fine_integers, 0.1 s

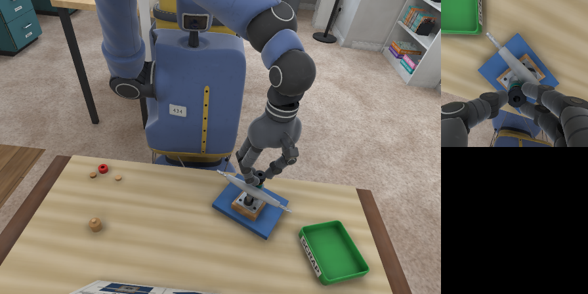R 571 198 137, -1 -1 -100, 20 -98 1, 17, tips 0 -20 176, 15 20 178, -15 19 178. Camera 1000 58 625, -72 6 -69, 0 100 8
57089,19814,13671,31165,3183,-148,1674,0,-2005,17609,1517,1973,17800,-1517,1864,17784

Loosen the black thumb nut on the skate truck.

57017,19732,13795,29666,10263,-197,211,0,-1013,17246,1517,1081,17508,-1517,1035,17492
